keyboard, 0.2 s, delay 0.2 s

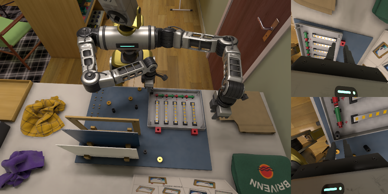R 20 849 575, 0 100 0, -5 0 -100, 23. L 322 733 348, 0 100 0, -6 0 -100, 26. Base. Camera 1726, 0 86 52, 100 0 0

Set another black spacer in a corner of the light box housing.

R> a24 r3 s26 z3
